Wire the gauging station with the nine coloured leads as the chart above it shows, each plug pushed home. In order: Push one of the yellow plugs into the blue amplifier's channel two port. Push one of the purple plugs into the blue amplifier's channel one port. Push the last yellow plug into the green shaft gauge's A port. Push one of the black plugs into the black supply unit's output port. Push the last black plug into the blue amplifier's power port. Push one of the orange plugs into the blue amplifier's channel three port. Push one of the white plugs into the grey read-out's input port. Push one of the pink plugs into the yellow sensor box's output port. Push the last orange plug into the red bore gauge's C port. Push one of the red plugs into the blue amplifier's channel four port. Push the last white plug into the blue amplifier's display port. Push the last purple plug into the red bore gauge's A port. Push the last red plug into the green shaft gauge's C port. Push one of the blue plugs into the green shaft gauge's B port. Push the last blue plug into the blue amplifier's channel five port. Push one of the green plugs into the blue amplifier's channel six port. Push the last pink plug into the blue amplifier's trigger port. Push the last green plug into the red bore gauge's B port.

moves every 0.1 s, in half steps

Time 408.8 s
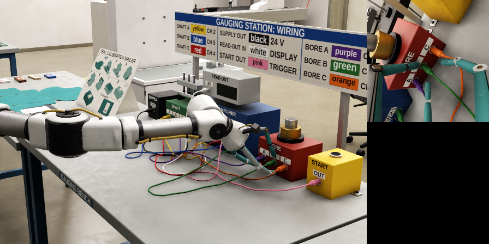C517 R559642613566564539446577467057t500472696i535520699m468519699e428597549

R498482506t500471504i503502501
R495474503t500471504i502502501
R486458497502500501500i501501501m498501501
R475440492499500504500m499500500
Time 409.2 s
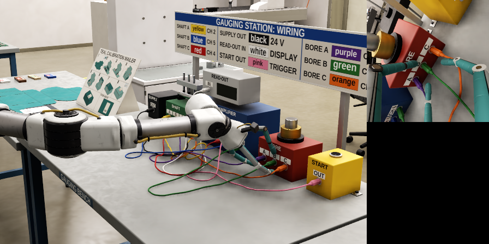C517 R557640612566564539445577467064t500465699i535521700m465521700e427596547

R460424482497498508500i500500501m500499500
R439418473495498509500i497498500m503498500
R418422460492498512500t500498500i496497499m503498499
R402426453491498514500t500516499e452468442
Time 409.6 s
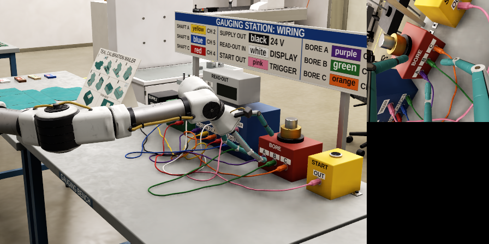C517 R549629608564567538443574465075t500444701i533519700m467519700e423591542

R394428450491498514500t500518499m502499500e453468444
R392432451493496515500t500513499
R399436456493496515500
R413442465493496515500
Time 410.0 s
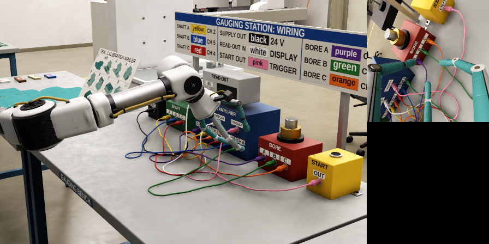C517 R533618600558573536438569461060t500463700i532518699m469518700e414586532

R439454480491496514500t500501500
R472466495492498512500
R494476504494498511500
hold
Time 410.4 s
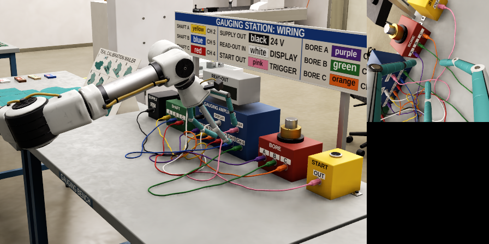C517 R525613597552578534434563458060t500464700i532518699m469518700e413584531

hold
hold
hold
hold
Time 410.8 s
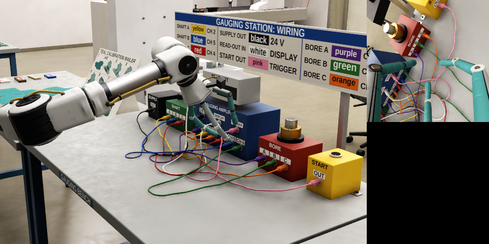C517 R526612597551579534433561457060t500464700i532518699m469518700e414583532

hold
hold
hold
hold
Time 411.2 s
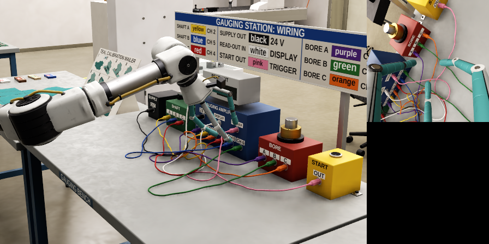C517 R526612597551579534433561457060t500464700i532518699m469518700e414583532

hold
hold
hold
hold
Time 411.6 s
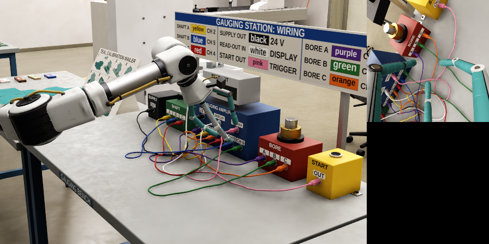C517 R526612597551579534433561457060t500464700i532518699m469518700e414583532

done
